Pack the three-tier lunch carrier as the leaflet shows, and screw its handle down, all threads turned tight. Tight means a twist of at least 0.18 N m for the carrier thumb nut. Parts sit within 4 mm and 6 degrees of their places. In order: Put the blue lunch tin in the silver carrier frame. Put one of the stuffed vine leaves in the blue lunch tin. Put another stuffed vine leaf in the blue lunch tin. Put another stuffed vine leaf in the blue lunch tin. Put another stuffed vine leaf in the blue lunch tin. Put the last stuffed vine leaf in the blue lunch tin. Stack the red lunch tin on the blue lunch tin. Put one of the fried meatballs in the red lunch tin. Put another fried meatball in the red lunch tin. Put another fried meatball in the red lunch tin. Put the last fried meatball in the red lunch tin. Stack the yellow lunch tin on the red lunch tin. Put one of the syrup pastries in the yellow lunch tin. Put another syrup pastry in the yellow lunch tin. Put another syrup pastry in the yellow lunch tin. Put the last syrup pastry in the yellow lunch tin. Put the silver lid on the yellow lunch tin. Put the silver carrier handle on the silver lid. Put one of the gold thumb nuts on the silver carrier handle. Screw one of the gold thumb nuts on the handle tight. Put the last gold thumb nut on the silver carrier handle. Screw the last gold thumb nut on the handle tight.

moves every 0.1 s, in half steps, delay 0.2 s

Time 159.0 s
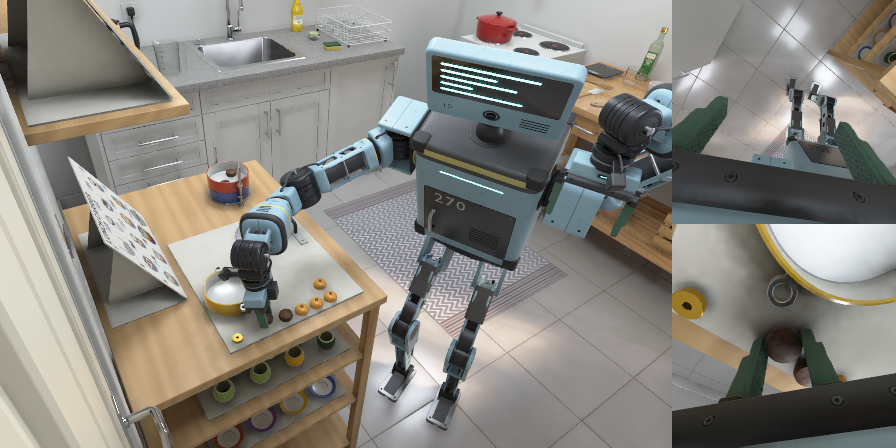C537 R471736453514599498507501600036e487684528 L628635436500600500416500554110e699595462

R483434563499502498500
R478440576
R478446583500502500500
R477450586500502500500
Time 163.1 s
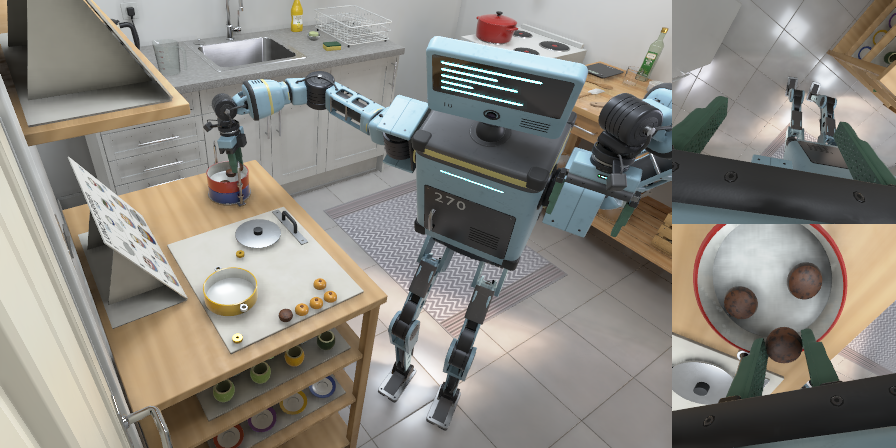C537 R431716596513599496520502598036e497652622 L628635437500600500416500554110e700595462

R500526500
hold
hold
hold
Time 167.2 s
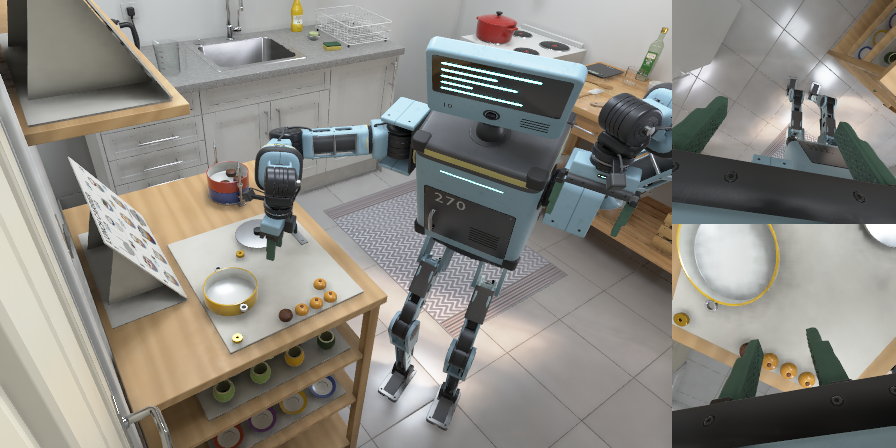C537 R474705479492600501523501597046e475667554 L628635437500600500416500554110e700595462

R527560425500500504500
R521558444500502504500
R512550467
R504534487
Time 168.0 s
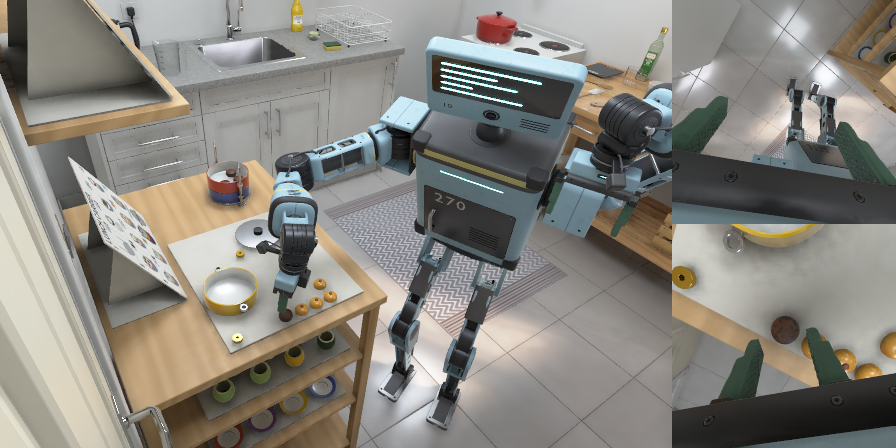C537 R483725457487599502524501597046e482676533 L628635437500600500416500554110e700595462

R500514500501500502500
R501532502
R501546502
R500550500
R500542500
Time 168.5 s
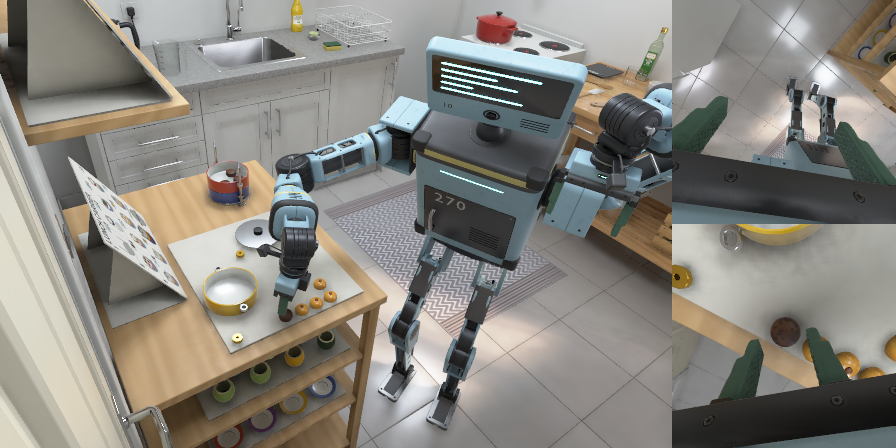C537 R483728457487599502524501597046e483677533 L628635437500600500416500554110e700595462

R500530500
hold
R500504500
hold
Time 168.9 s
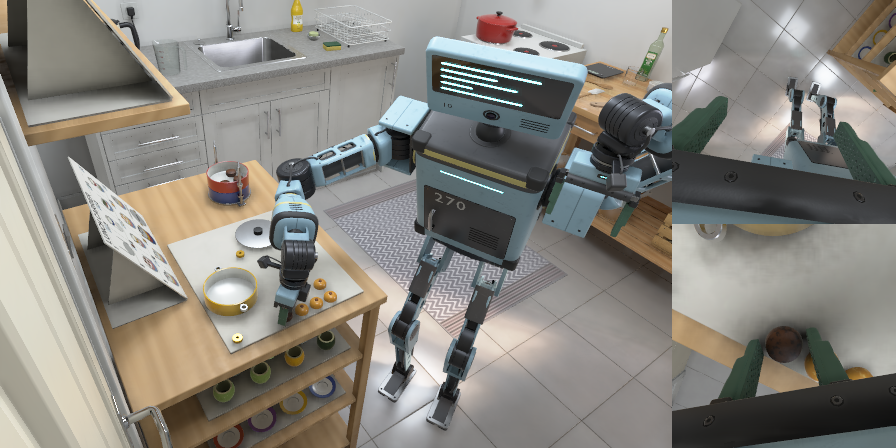C537 R483737457487599502524501597046e484681533 L628635437500600500416500554110e700595462

R500500500
R500500500502500499497
hold
R500500500500500500497
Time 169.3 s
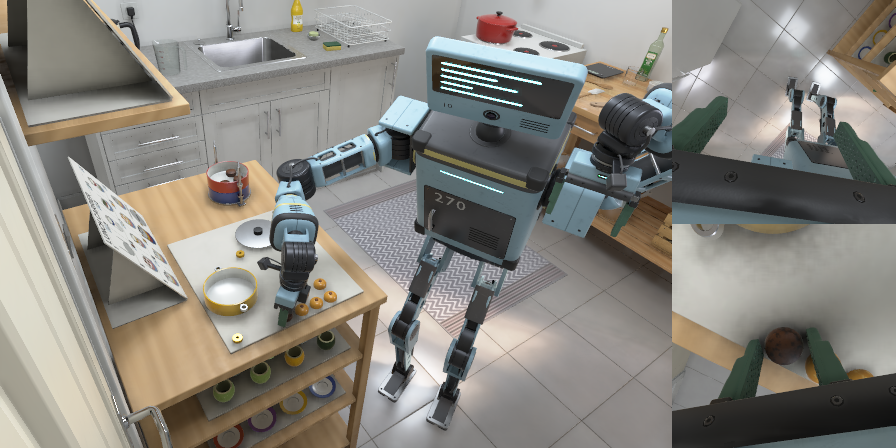C537 R483738457487599502524501597045e484681533 L628635437500600500416500554110e700595462

hold
R500500500500500500497
hold
R500500500500500500497
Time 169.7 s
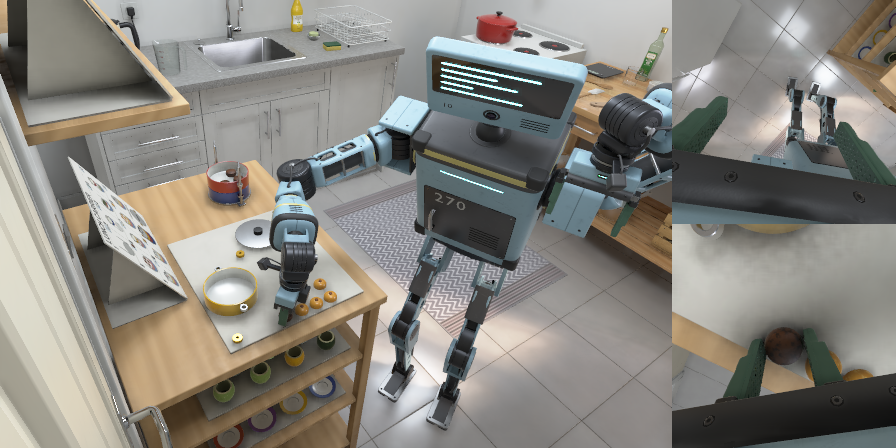C537 R483738457487599503524500597037e484681533 L628635437500600500416500554110e700595462

hold
R500496500
R500480500
R497460504
R489446526
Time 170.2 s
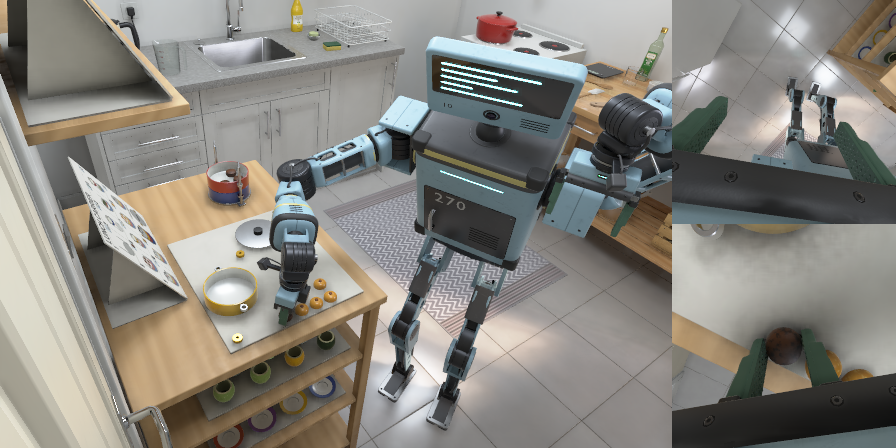C537 R483738457487599503524500597036e484681533 L628635437500600500416500554110e700595462

R476442550
R465450572500498500500
R458462585
R456472590
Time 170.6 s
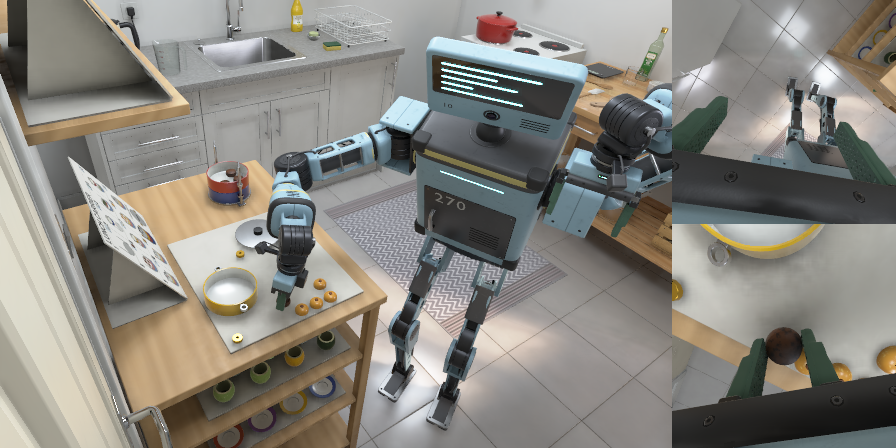C537 R480727463487599503524501597036e480677538 L628635436500600500416500554110e700595462

R456476590
R456478590e488476591
R457478592
R455478593500498500500
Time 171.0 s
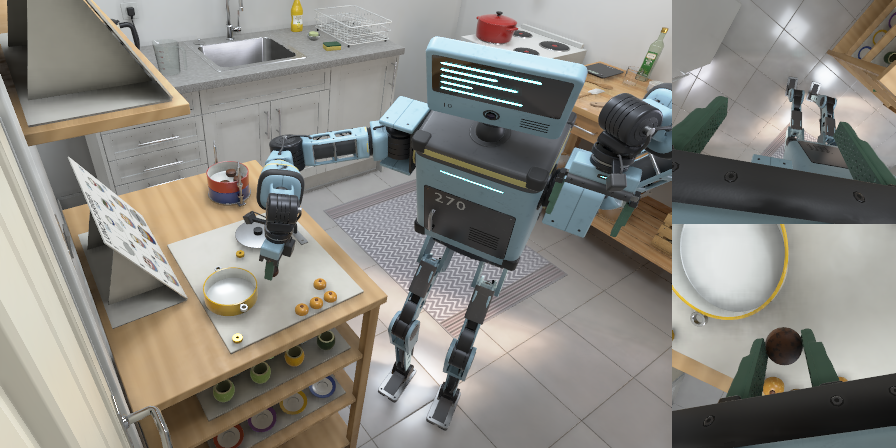C537 R470720482486599502523501597036e475673558 L628635437500600500416500554110e700595462

R454480591
R454482591
R455484593
R455484593502500499500
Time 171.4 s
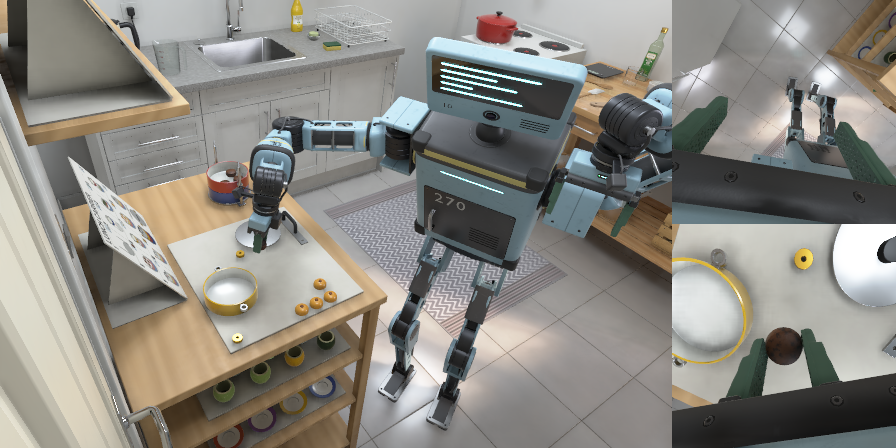C537 R460715502486599502522501598036e475668578 L628635437500600500416500554110e700595462

R457484592
R454486591
R455486593500498500500
R455486593
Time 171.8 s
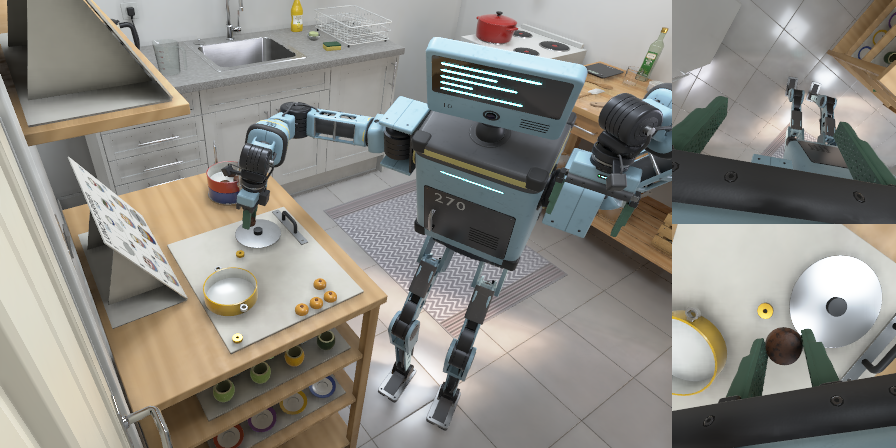C537 R450711522487599502522501598036e480664595 L628635437500600500416500554110e700595462

R455488593
R455488593
R454488594
R454490594501498502500
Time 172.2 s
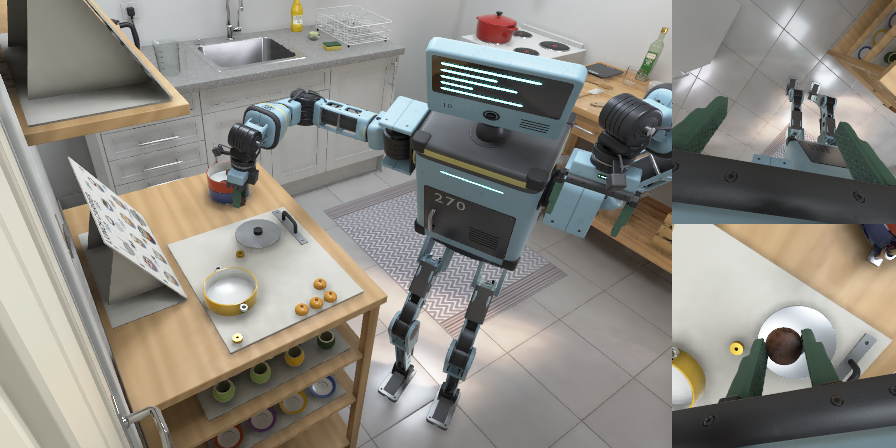C537 R440709543487599502521501598036e486659609 L628635437500600500416500554110e700595462

R455492593e523496531
R455494593
R455494593
R455498593502500499500
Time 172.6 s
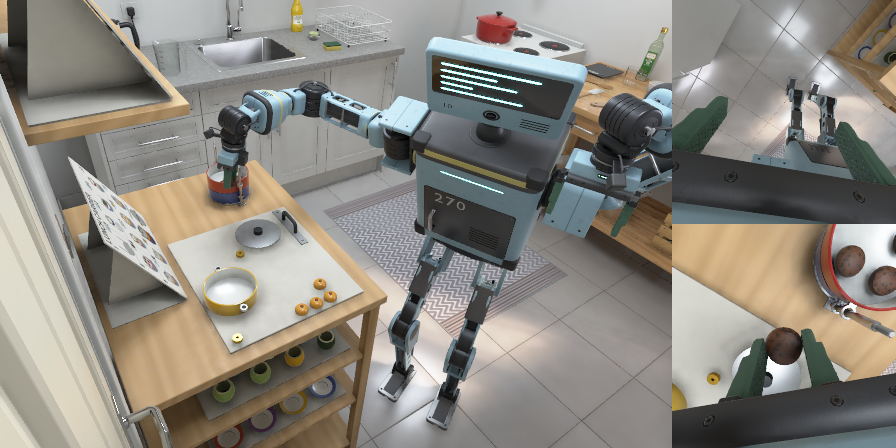C537 R429706563486599502520501598036e492657617 L628635437500600500416500554110e700595462

R454500591
R454504591
R459510586
R471520562501498502500
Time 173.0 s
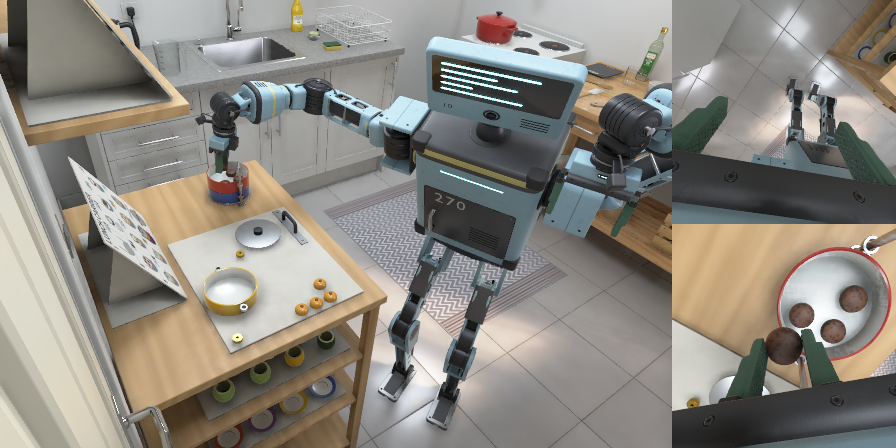C537 R419706584486599502520501598036e494656620 L628635437500600500416500554110e700595462

R484524535
R491516514
R496506502
hold
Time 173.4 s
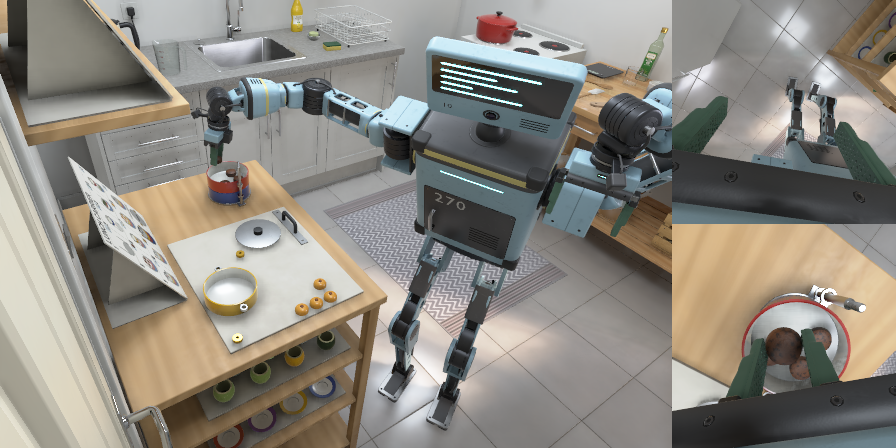C537 R412710598486599502519500598036e494656620 L628635437500600500416500554110e700595462

hold
R500518500
R500540500499502498500
R500558500
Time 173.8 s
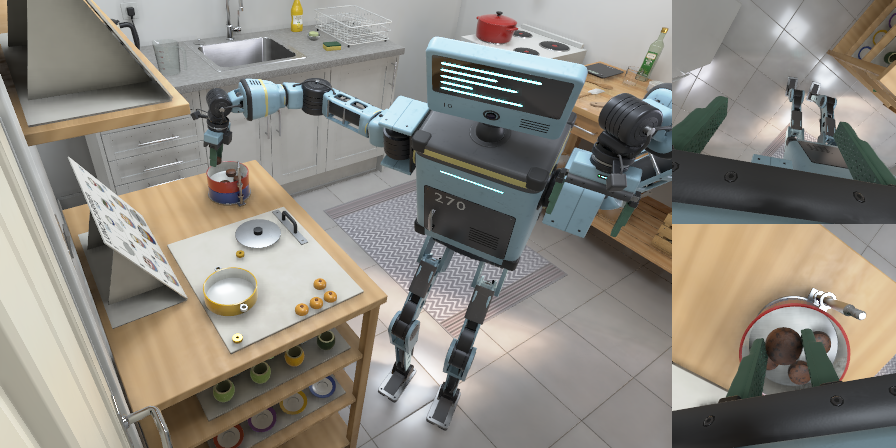C537 R412710598485599502519500598036e494656619 L628635437500600500416500554110e700595462

R500566500e495510496
R500554500e499514498
R499534498498500501500
R500516500
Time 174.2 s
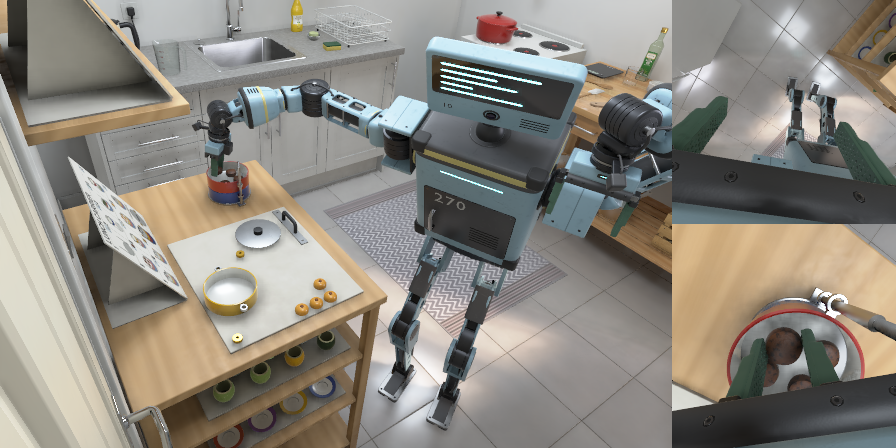C537 R412722598486599502520500598036e493657619 L628635436500600500416500554110e700595462

hold
hold
R500500500
R500500500500500500506
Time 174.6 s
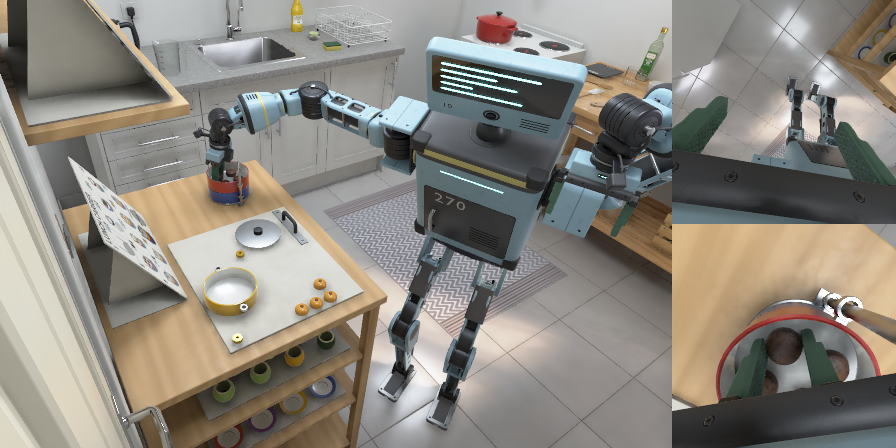C537 R412727598486599502520501598036e493658618 L628635437500600500416500554110e700595462

hold
hold
hold
R500496500
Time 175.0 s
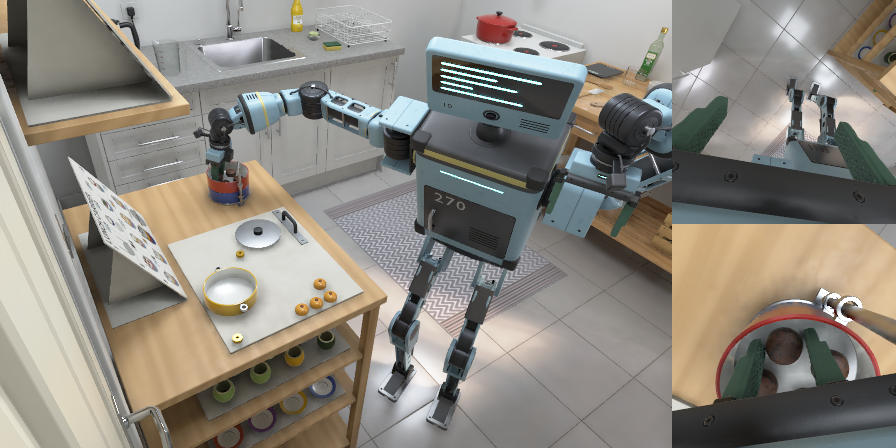C537 R412727598486599502520501598042e493658618 L628635437500600500416500554110e700595462

R500478500
R502458499
R506438486
R511432465499500498497
R521448435
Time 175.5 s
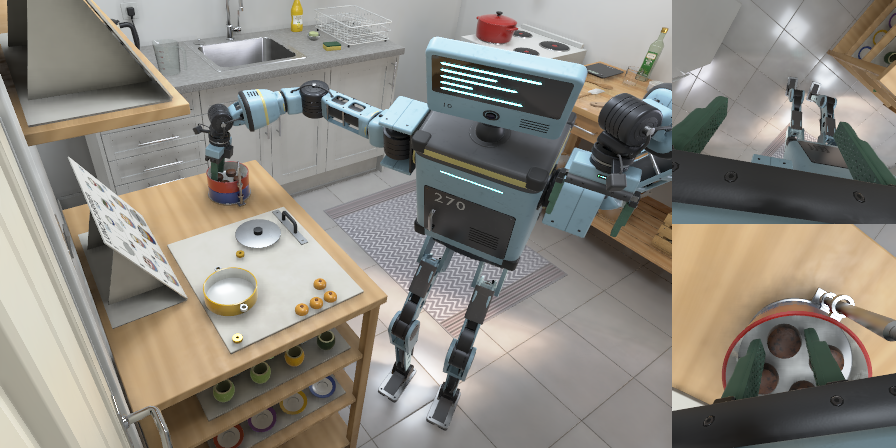C537 R412722598486599502520501598042e494657619 L628635437500600500416500554110e700595462

R529468411500500496497
R532484400
R533490398500500496497
R535494397497500495500
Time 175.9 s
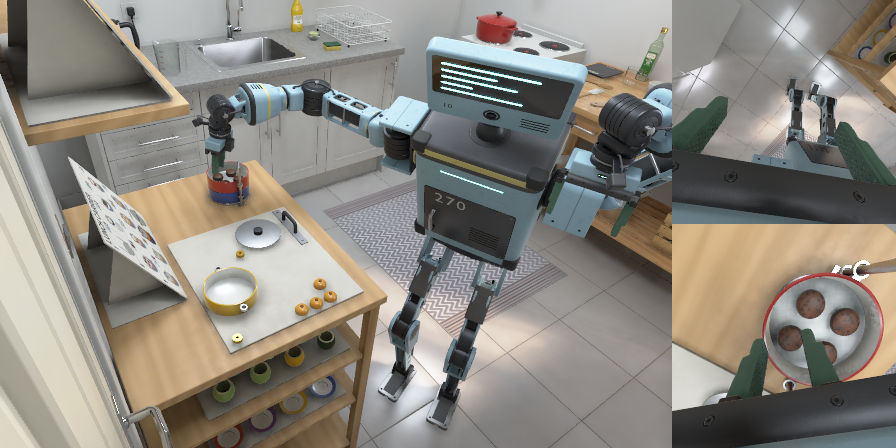C537 R417710585487599501520501598036e493656618 L628635437500600500416500554110e700595462

R532496396497500495497
R533498398
R533500398500498496497
R533502398
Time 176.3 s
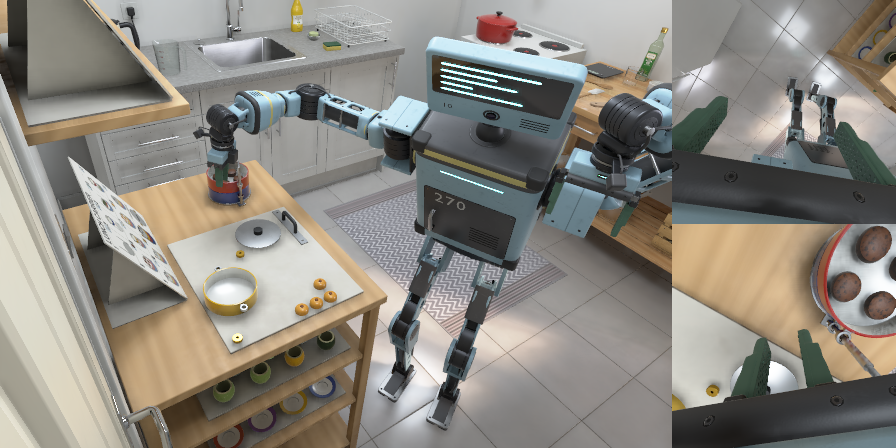C537 R424709562491600500520502598030e488658612 L628635437500600500416500554110e699595462

R533504398498500496497
R533506398497500495500
R533508398500500496497e472512433
R533510398500500496500
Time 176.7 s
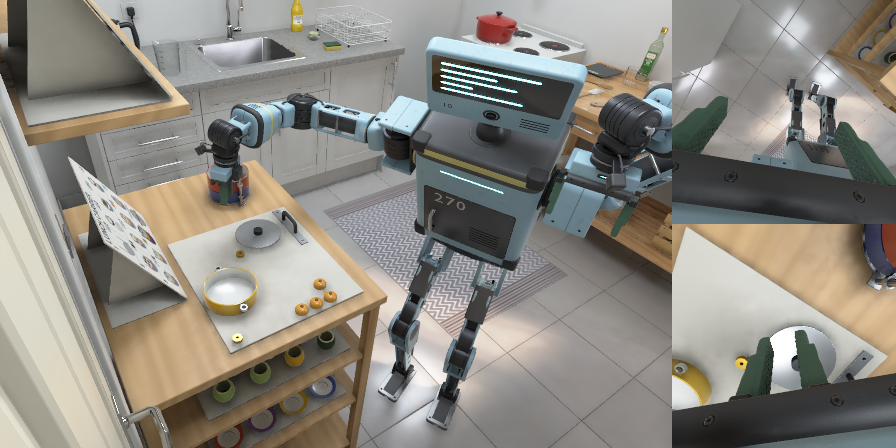C537 R432709540493600500520501598024e482662601 L628635437500600500416500554110e700595462

R533508398498500496500
R534514399498500496500
R532518400498500496500
R530524401500500496500
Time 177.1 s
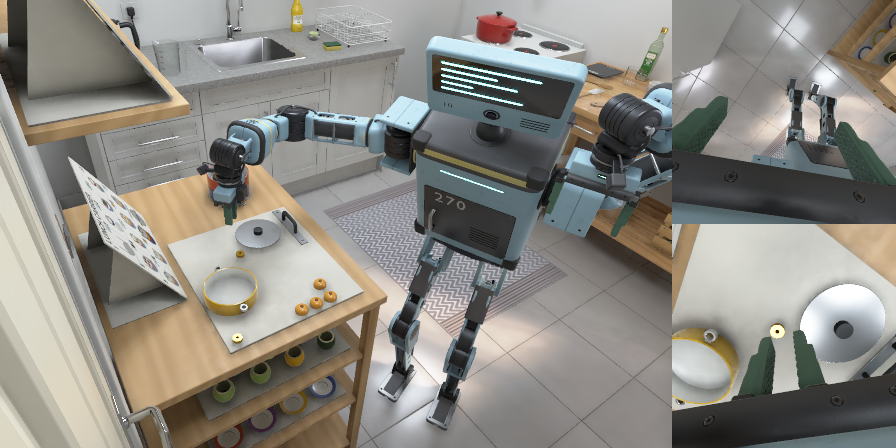C537 R439711517497600500520501598021e477665586 L628635436500600500416500554110e700595462

R529528408
R523530432499498498500
R513530460
R505520484
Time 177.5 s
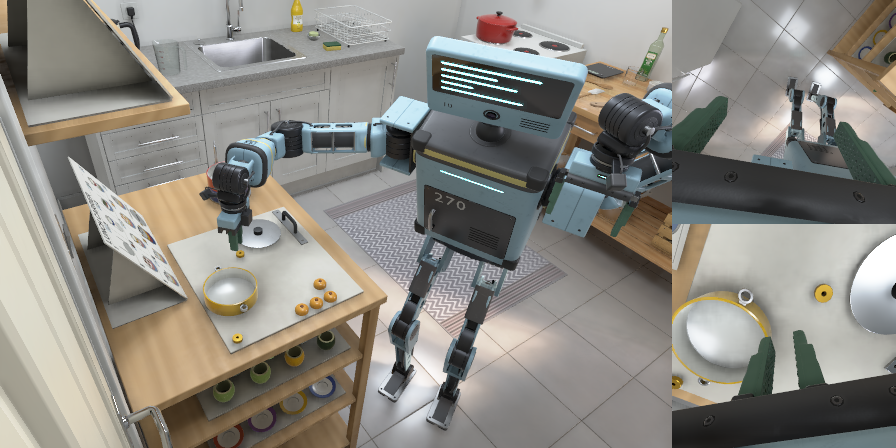C537 R447716496500600500520500598021e475669568 L628635436500600500416500554110e700595462

hold
hold
hold
R498516501
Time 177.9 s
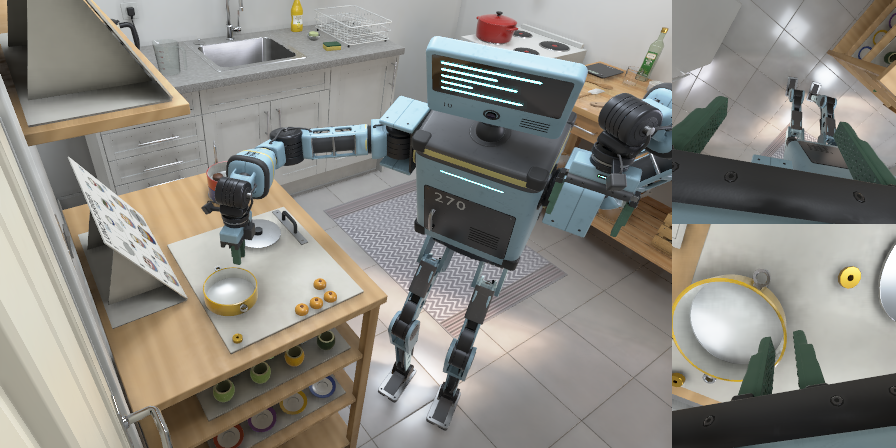C537 R449720490500600499519501598021e475671563 L628635437500600500416500554110e700595462

R498534501
R498550501500502500500
R497558499
R498548501
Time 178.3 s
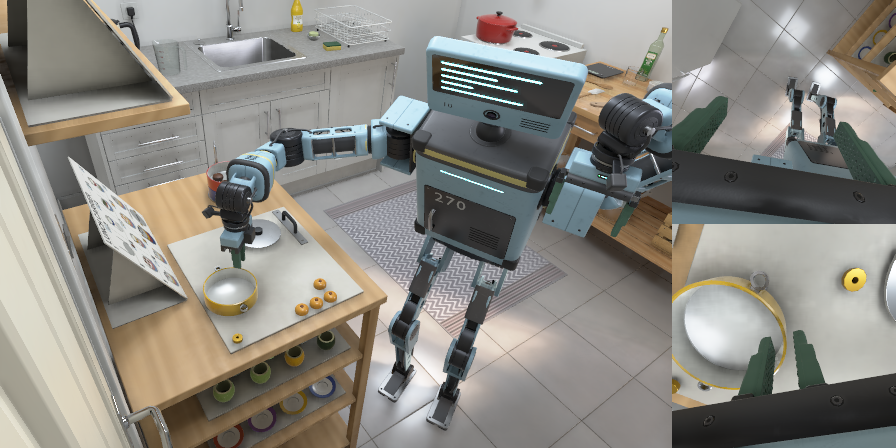C537 R448725490500600499519501598021e475672564 L628635437500600500416500554110e700595462

R500532500
hold
R500504500
Re498492501
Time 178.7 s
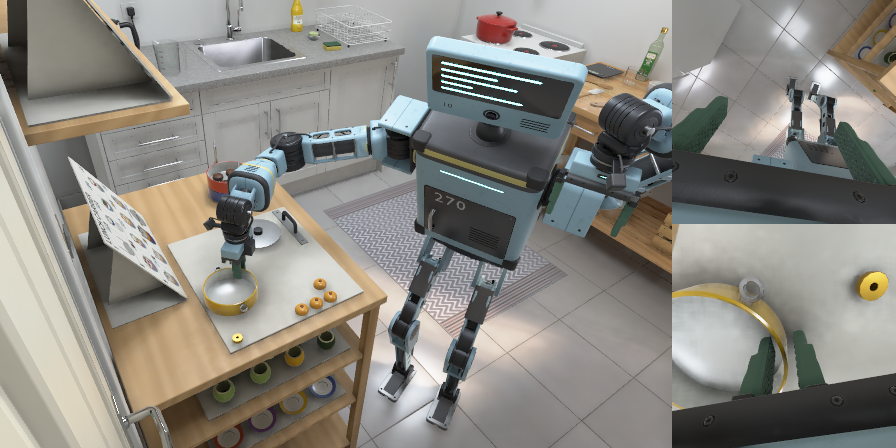C537 R448734491500600499520501598021e476676563 L628635437500600500416500554110e700595462

hold
hold
R502500499500500500479
hold
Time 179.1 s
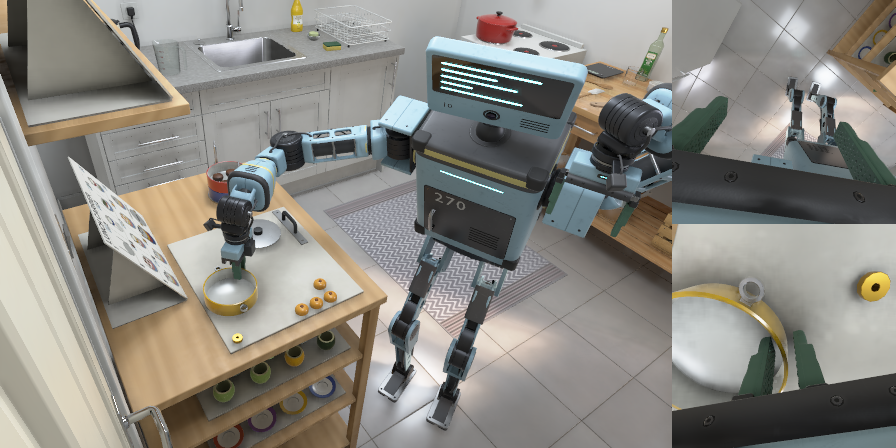C537 R448734490500600499520501598021e475675563 L628635437500600500416500554110e700595462

R500500500
hold
R500498500
R499482503
R498462510
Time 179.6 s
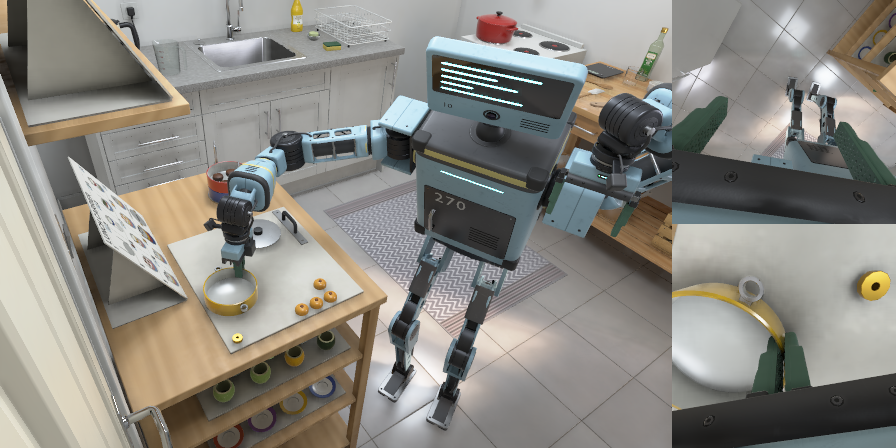C537 R448734490500600499520501598005e475675563 L628635436500600500416500554110e700595462

R493446535
R487438563
R484440578499498498500
R485446584
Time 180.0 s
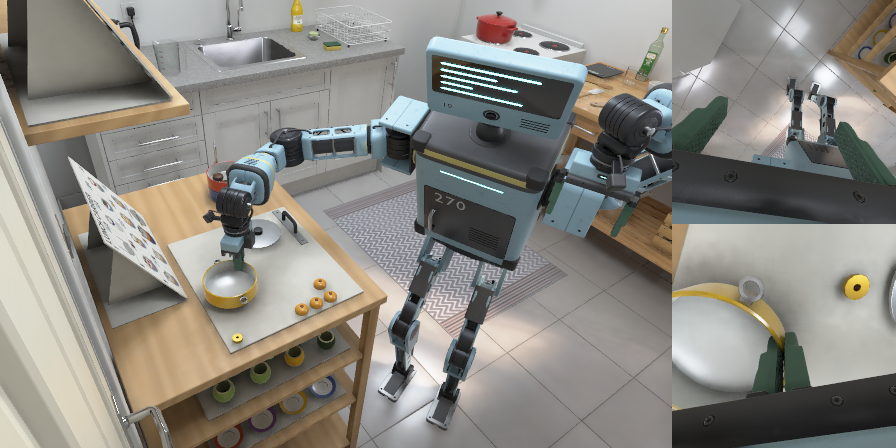C537 R447727494500600499520501598004e475672567 L628635436500600500416500554110e700595462

R484452587500498500500
R484454587
R483456590500498500500
R483458590
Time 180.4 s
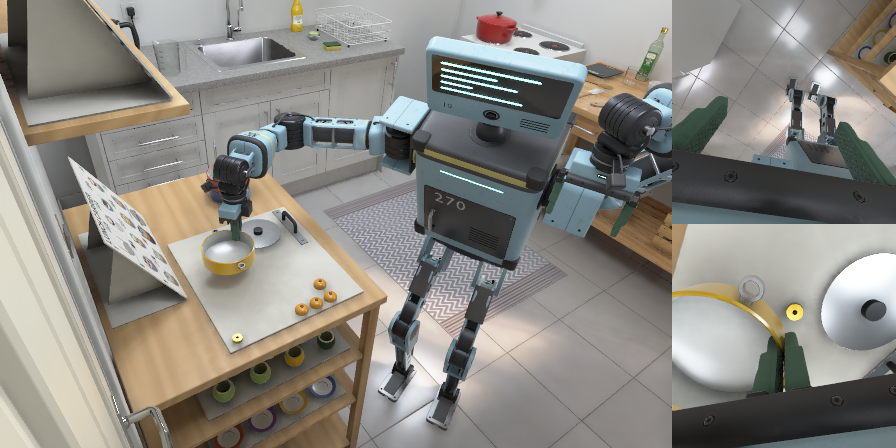C537 R444715512500600499518501598004e476667583 L628635437500600500416500554110e700595462

R482458592500498500500
R482460592
R482462592500498500500
R481462591
